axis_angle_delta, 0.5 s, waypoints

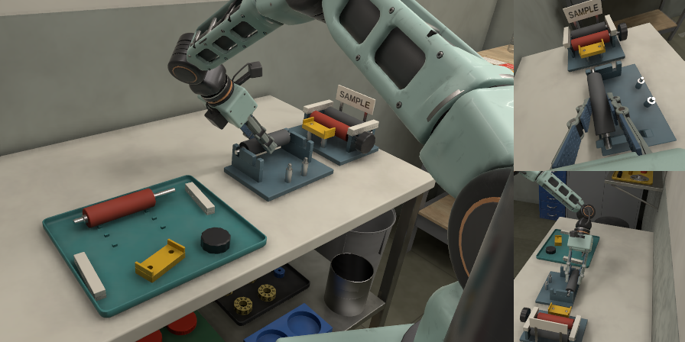R 736 36 64, 33 -58 -75, -86 -50 0, 35. Camera -166 258 517, 84 -20 -50, -19 -98 7

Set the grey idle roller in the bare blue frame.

position: -0.1 0.0 -0.5; rotation: -0.58 -0.76 -0.28 0.1; gripper: 4.9
